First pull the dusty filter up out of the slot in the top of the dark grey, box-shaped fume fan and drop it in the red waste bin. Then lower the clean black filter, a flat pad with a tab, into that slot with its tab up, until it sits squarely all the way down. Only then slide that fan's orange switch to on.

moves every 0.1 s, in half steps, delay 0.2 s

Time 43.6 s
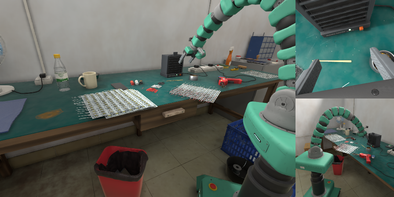C524 R569545525472582550588500548090e604457445

hold
hold
hold
hold
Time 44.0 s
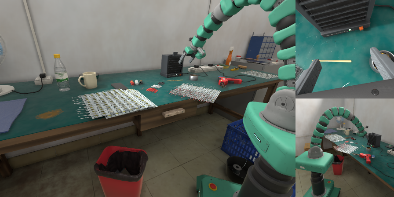C524 R569545525472582550588500548090e604457445

hold
hold
hold
hold
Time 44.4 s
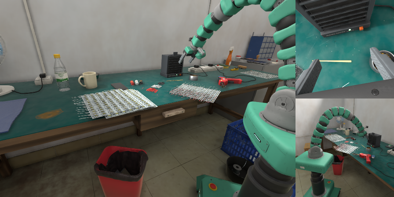C524 R569545525472582550588500548090e604457445

hold
hold
hold
hold
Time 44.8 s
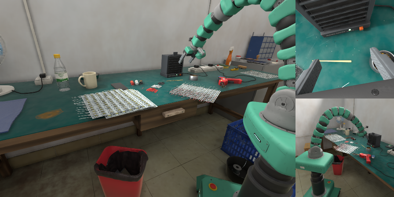C524 R569545525472582550588500548090e604457445

hold
hold
hold
hold
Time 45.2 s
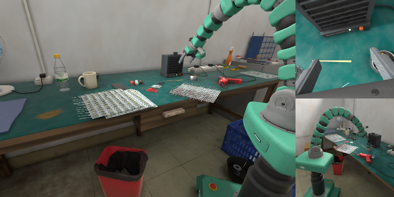C524 R569545525472582550588500548090e604457445

hold
hold
hold
hold
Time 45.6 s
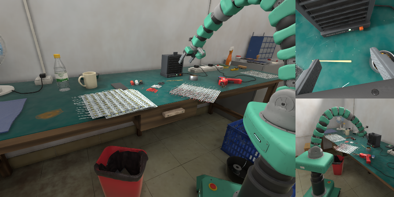C524 R569545525472582550588500548090e604457445

hold
hold
hold
hold
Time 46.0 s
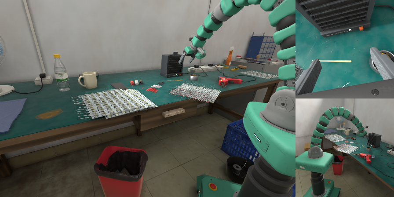C524 R569545525472582550588500548090e604457445

done
